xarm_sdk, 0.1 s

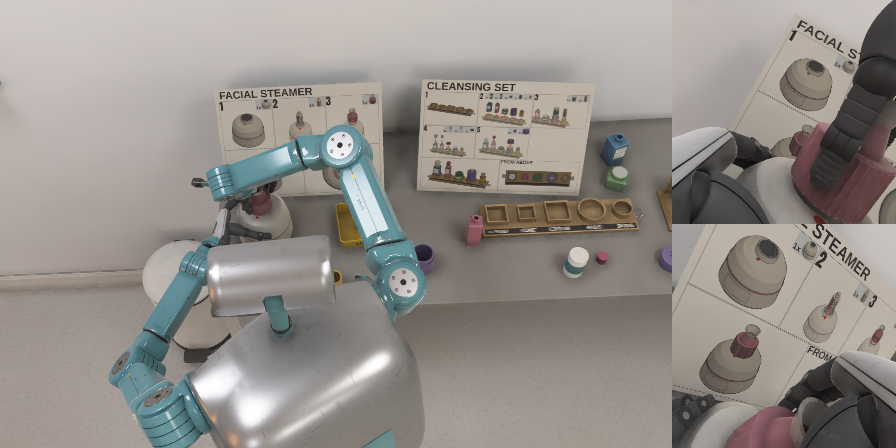R 563 -160 148, 0 0 -100, 47 -88 0, 64, tips 15 6 124, 20 86 125, 4 85 126. L 562 -147 82, -8 -94 -34, -100 9 -1, 96, tips 16 20 119, 22 -114 120, 5 -115 121. Base. Camera -472 162 1604, 49 -25 -83, -52 -85 -5
right.set_servo_cartesian([563.4, -160.1, 148.1, 179.7, 0.1, 28.0])
right.set_gripper_position(568)
right.move_thumb(15.0, 6.4, 124.2)
right.move_index(20.2, 86.0, 125.5)
right.move_middle(3.6, 85.3, 125.7)
left.set_servo_cartesian([562.4, -146.6, 82.0, -178.6, -70.2, -96.2])
left.set_gripper_position(850)
left.move_thumb(15.8, 19.8, 118.9)
left.move_index(21.9, -113.8, 119.8)
left.move_middle(4.7, -115.4, 121.2)
base.move(0.0, 0.0, 0.0)

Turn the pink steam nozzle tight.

right.set_servo_cartesian([563.2, -160.3, 146.9, 179.7, 0.1, 56.0])
right.set_gripper_position(598)
right.move_thumb(15.3, 4.6, 124.2)
right.move_index(21.2, 87.0, 125.5)
right.move_middle(3.6, 87.4, 125.6)
left.set_servo_cartesian([562.5, -146.9, 81.0, -179.0, -70.1, -96.0])
left.move_thumb(13.9, -6.8, 124.9)
left.move_index(20.9, -102.1, 123.9)
left.move_middle(4.7, -100.3, 124.2)
base.move(-0.1, 0.0, 0.0)
